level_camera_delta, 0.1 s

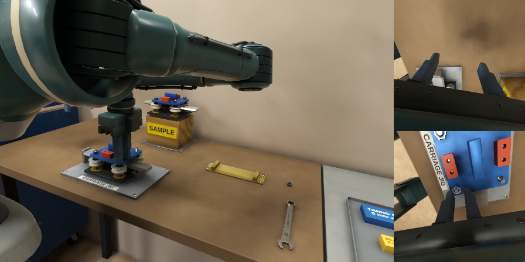R -178 283 609, 0 100 0, 41 0 91, 19. L -375 213 824, 0 100 0, 63 0 77, 70. Base. Camera 365, 2 32 95, 100 -6 0

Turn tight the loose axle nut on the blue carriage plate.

R485499508500500500499 L500500500 B500500500
